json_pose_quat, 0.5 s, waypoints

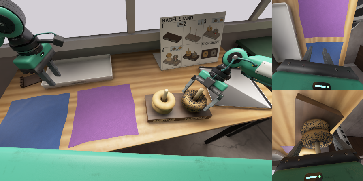R 431 -253 89, -33 44 -83, -80 -60 0, 110. L 421 328 212, -1 -1 -100, -100 0 1, 38. Base. Camera 128 3 538, 60 3 -80, 4 -100 0
{"right": {"position": [0.431, -0.253, 0.089], "rotation": [0.128, -0.856, 0.429, 0.258], "gripper": 0.110}, "left": {"position": [0.421, 0.328, 0.212], "rotation": [0.006, 0.706, -0.708, 0.001], "gripper": 0.038}, "base": [0.000, 0.000, 0.000]}

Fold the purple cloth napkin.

{"right": {"position": [0.439, -0.263, 0.179], "rotation": [0.129, -0.856, 0.429, 0.257], "gripper": 0.102}, "left": {"position": [0.396, 0.304, 0.109], "rotation": [0.002, 0.759, -0.651, -0.002], "gripper": 0.052}}
